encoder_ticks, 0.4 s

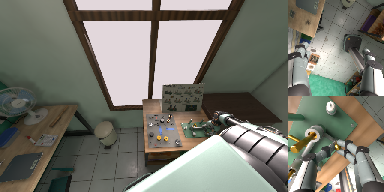R joints -25 58 58 73 -55 131, 203 -678 51, -5 -2 -100, -96 -29 6, 2, tips 0 -10 144, 12 11 146, -12 9 145. L joints 25 82 114 -87 115 -63, 389 452 521, 1 -1 -100, 0 -100 1, 126, tips 0 75 145, 12 -74 147, -12 -74 147. Torso joints 899. Base. Head -26 46. Camera 125 -36 862, 63 -30 -72, -43 -90 0
1767,2712,2712,2881,1427,3538,2,0,-10,144,12,11,146,-12,9,145,2328,2976,3347,1059,3354,1328,126,0,75,145,12,-74,147,-12,-74,147,899,0,0,2048,1755,2570

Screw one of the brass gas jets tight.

1768,2713,2710,2886,1423,3608,0,0,12,132,12,-7,138,-12,-6,138,2322,2984,3347,1064,3346,1326,126,0,75,145,12,-74,147,-12,-74,147,899,0,0,2048,1756,2570
